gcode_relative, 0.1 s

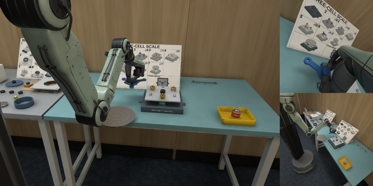R 532 369 974, 4 2 -100, 90 43 4, 11, tips 22 35 128, 24 76 130, 8 54 76, -13 52 68. Base. Camera 19 -536 1405, 47 77 -44, 86 -52 0

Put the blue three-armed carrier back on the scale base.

G91 G1 X17.3 Y-15.0 Z-0.3 A0.0 B0.0 C0.0 S0.0
